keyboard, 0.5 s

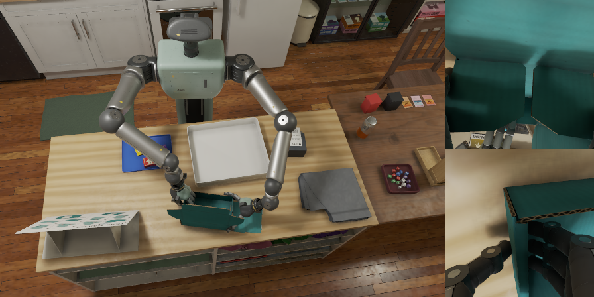R -111 1542 567, 17 96 -20, 98 -19 -8, 13, tips 0 -17 143, 23 15 145, 0 15 145, -23 14 145. L 93 1544 533, -75 66 2, -3 0 -100, 126, tips 0 90 135, 23 -75 145, 0 -81 141, -23 -82 141. Base. Camera 1584, 4 87 49, 100 -4 0

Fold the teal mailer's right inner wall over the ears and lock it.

R> r2 l3 x13 thumb 0 7 -3 index 0 -4 -1 middle 0 -5 -2 ring 0 -6 -2
